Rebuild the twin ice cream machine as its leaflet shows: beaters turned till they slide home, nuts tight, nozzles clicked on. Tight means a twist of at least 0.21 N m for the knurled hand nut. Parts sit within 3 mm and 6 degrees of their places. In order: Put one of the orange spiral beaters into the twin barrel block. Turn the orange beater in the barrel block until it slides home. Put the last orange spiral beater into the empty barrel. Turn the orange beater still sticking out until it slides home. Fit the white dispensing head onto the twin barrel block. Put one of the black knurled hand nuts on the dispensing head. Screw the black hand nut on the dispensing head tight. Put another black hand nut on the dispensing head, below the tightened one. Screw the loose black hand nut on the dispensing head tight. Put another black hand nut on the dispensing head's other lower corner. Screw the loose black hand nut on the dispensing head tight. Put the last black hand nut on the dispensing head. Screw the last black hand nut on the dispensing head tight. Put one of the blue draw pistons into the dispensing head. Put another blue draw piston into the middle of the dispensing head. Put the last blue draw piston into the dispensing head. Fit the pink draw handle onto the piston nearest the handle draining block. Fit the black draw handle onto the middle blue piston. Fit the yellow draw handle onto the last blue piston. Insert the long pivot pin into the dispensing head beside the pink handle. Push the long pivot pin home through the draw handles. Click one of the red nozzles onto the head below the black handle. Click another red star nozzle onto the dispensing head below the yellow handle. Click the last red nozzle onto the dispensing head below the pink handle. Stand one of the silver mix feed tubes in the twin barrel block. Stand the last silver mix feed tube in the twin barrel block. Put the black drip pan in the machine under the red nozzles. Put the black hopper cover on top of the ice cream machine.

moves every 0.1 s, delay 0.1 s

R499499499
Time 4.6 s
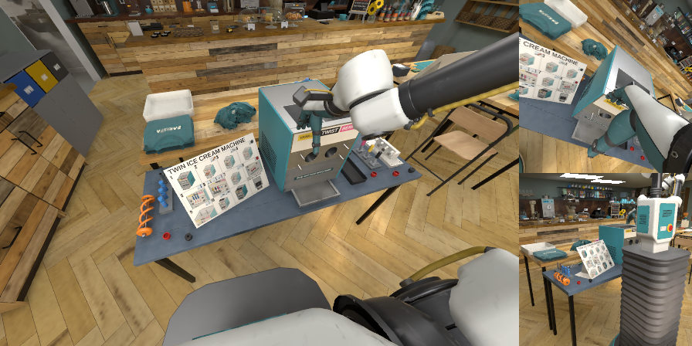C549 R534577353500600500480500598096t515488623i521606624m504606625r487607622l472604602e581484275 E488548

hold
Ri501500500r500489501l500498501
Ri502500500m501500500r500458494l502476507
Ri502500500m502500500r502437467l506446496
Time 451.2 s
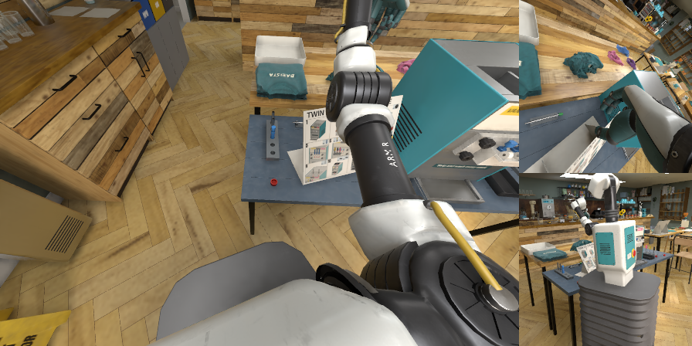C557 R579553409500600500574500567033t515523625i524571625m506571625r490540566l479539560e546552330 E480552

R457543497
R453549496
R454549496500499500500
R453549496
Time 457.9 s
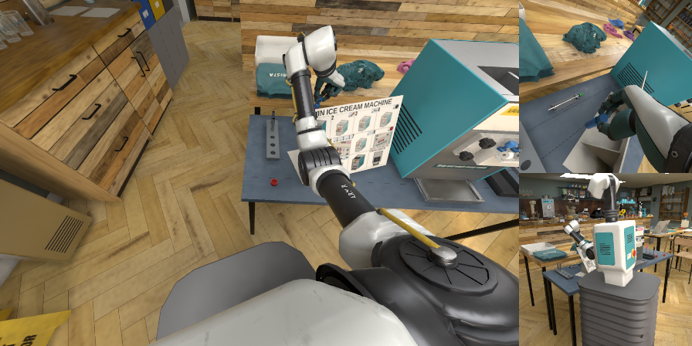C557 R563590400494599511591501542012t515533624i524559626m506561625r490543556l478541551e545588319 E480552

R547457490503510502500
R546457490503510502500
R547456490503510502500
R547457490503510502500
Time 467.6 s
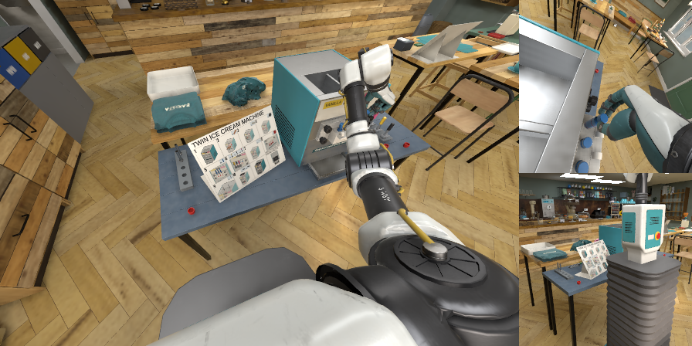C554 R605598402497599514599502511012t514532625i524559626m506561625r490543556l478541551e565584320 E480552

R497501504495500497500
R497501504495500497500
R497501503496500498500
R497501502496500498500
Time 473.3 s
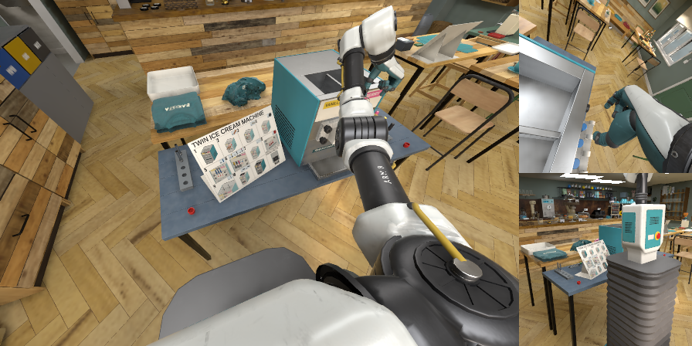C554 R604576404501600504599498511030t515515625i515577625m506544574r490540566l479539560e557564330 E480552

R499476498t500509500i500495500
R500487499500500500500t500508500i500495500
Rt501502499i501495499r500500499
Rt500503500i500497500r499500500
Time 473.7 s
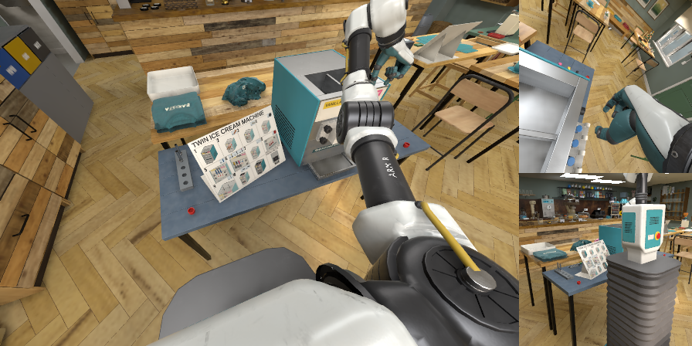C554 R604571404501600503599499511016t515525625i515568625m506543574r490540566l479539560e556559331 E480552

Rt500504499i500496499r500500499l500500499
R499498497t500499500i500501500r500500501l501500500
Rt500504499i500495499m500500499r500500499l500500499 B500499501
Rt500500501i500501500m500500501r500500501l500500501 B499496502
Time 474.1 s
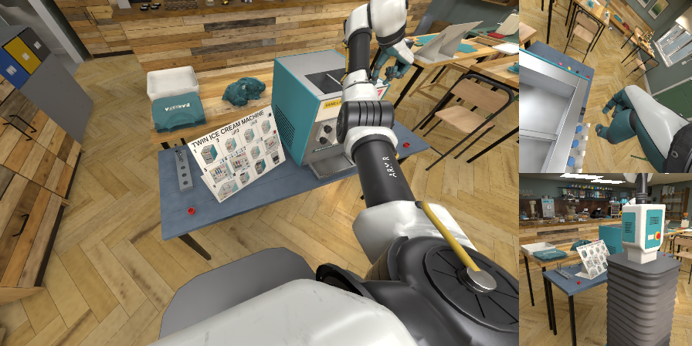C554 R604571404501600503599498511014t515526624i515566625m506543574r490540566l479539559e556559331 E480552

Ri500501501m500500501 B498493504
Rm500500501 B497491506
Rt500499500 B497488507
Rl500500499 B496485508
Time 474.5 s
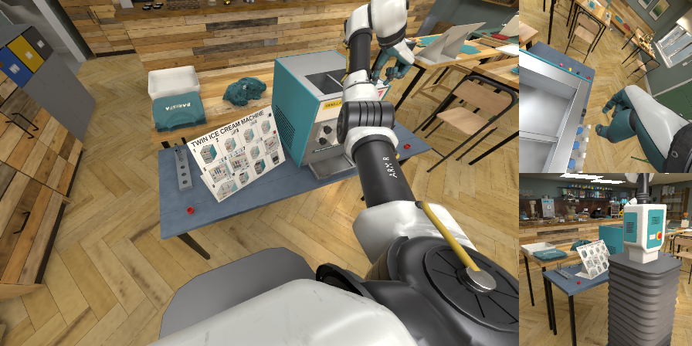C554 R604571404501600503599498511014t515526625i516567626m506543575r490540567l478539560e556559331 E480552

B495482510
B494480512
R499498498 B494478514
B493475515
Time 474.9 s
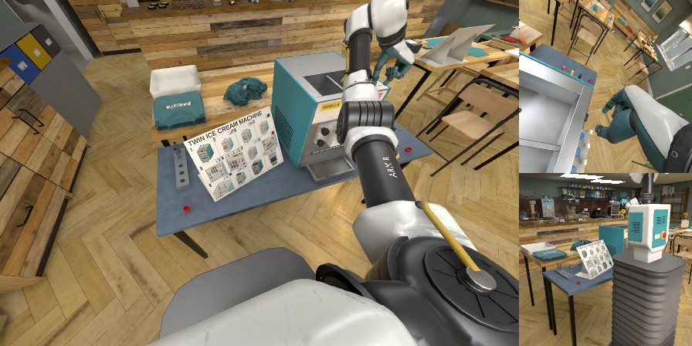C554 R604571404501600503599498511014t515526625i516567626m506543575r490540567l478539559e556559331 E480552

B493473516
B492471517
B492468518
B491466520
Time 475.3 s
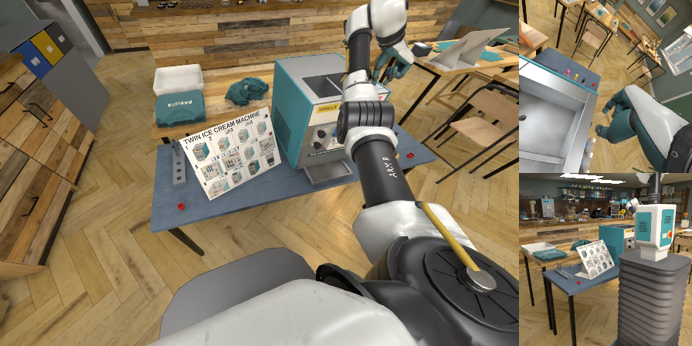C554 R604571404501600503599498511014t515526625i516567626m506543575r490540567l478539559e556559331 E480552

B490464522
B490462523
B490461523
B490459524
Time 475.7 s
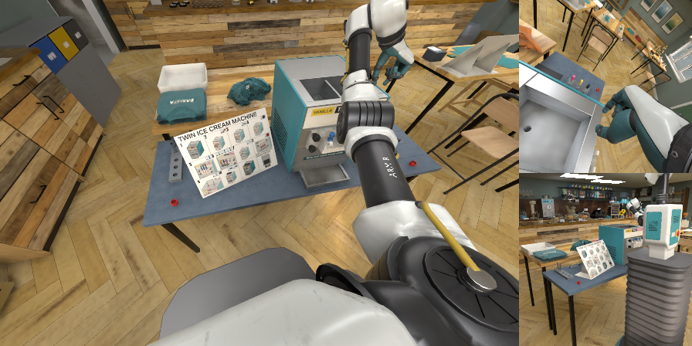C554 R604571404501600503599498511014t515526625i516567626m506543575r490540567l478539559e556559331 E480552

B489458525
B488456526
B488455526
B488454527
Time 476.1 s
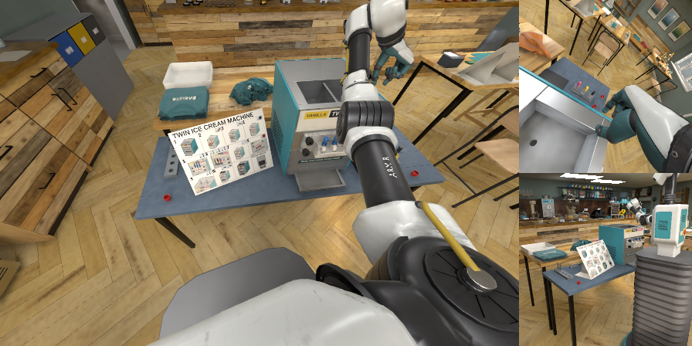C554 R604571404501600503599498511014t515526625i516567626m506543575r490540567l478539559e556559331 E480552

B488453528
B488452529
B488451528
B487451528
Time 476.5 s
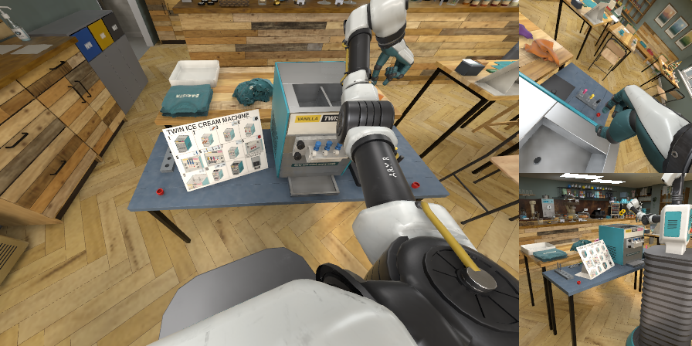C554 R604571404501600503599498511014t515526625i516567626m506543575r490540567l478539559e556559331 E480552

B487452529
B488452529
B488450529
B487450529
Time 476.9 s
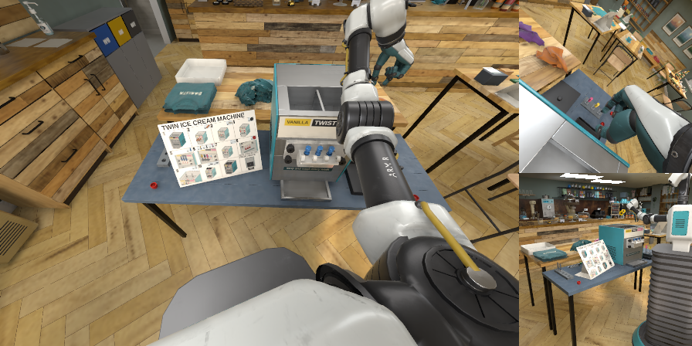C554 R604571404501600503599498511014t515526625i516567626m506543575r490540567l478539559e556559331 E480552

B487451529
B488453528
B488453528
B488453528
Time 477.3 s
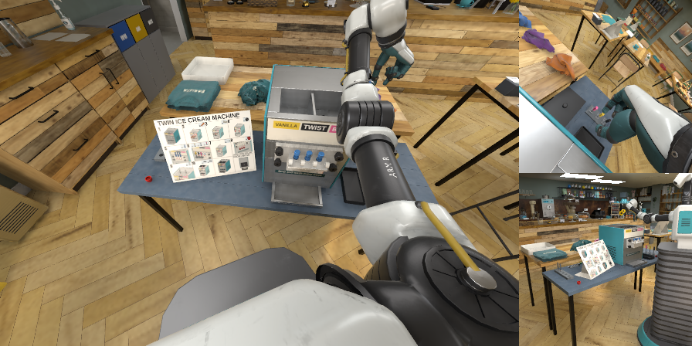C554 R604571404501600503599499511014t515526625i516567626m506543575r490540567l478539559e555559331 E480552

B488454527
B489455526
B489456526
B489458525
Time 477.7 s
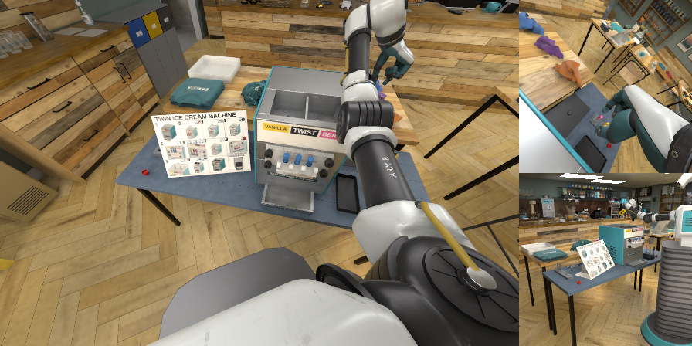C554 R604571404501600503599498511014t515526625i516567626m506543575r490540567l478539559e555559331 E480552

B489460524
B490461523
B490463522
B491465521
